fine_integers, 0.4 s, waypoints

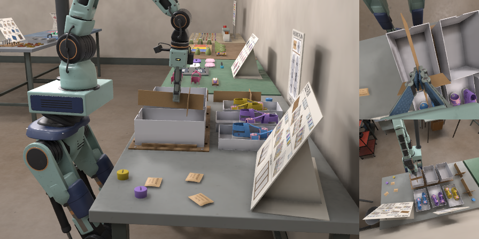R 383 60 169, -8 11 -99, -12 99 11, 1. Base. Camera 678 -1384 524, -18 94 -29, 98 19 0
38310,5958,16910,1852,-30585,-1695,108,0,0,0

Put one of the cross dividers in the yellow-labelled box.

38367,6150,10074,1645,-31280,-54,0,2,2,0
